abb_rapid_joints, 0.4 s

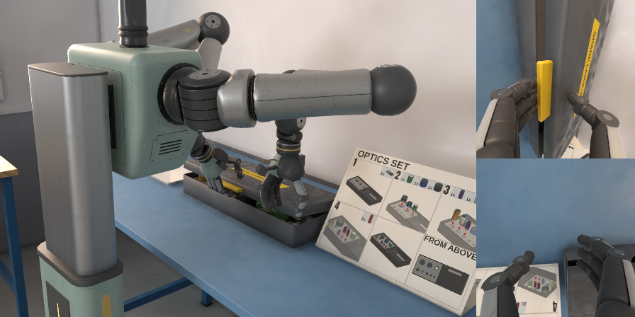R joints 102 57 -103 145 -83 2 91, 333 -235 152, -1 0 -100, 6 100 0, 69, tips 0 -44 145, 23 43 147, 0 43 147, -23 43 147. L joints 115 -20 -134 137 -77 -43 66, 422 46 122, 70 -6 -71, 71 -6 70, 39, tips 0 28 145, 23 -28 147, 0 -28 147, -23 -28 147. Torso joints 795. Base. Camera -569 -976 647, 67 68 -30, 72 -70 2
T_ROB_R: MoveAbsJ [101.9,56.9,-102.8,144.5,-83.1,1.7,90.7], vmax, fine, tool0;
T_ROB_R: g_MoveTo 69.0;
T_ROB_R: Set_thumb [0.0,-44.2,145.1];
T_ROB_R: Set_index [23.0,42.8,146.7];
T_ROB_R: Set_middle [0.0,42.5,146.6];
T_ROB_R: Set_ring [-23.0,42.7,146.6];
T_ROB_L: MoveAbsJ [114.7,-19.5,-134.2,137.2,-76.6,-43.0,65.6], vmax, fine, tool0;
T_ROB_L: g_MoveTo 38.6;
T_ROB_L: Set_thumb [0.0,28.1,145.1];
T_ROB_L: Set_index [23.0,-28.1,146.7];
T_ROB_L: Set_middle [0.0,-28.2,146.5];
T_ROB_L: Set_ring [-23.0,-28.1,146.7];
Set_torso [795.0];
Set_base [0.0,0.0,0.0];

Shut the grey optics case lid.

T_ROB_R: g_MoveTo 70.1;
T_ROB_R: Set_thumb [0.0,-45.0,145.0];
T_ROB_R: Set_index [23.0,42.6,146.6];
T_ROB_R: Set_middle [0.0,42.9,146.7];
T_ROB_R: Set_ring [-23.0,43.0,146.6];
T_ROB_L: MoveAbsJ [113.3,-20.3,-135.4,136.2,-76.7,-43.9,66.0], vmax, fine, tool0;
T_ROB_L: g_MoveTo 38.2;
T_ROB_L: Set_thumb [0.0,28.6,145.1];
T_ROB_L: Set_index [23.0,-26.7,146.5];
T_ROB_L: Set_middle [0.0,-27.5,146.4];
T_ROB_L: Set_ring [-23.0,-26.7,146.5];
Set_base [0.0,-0.1,0.0];
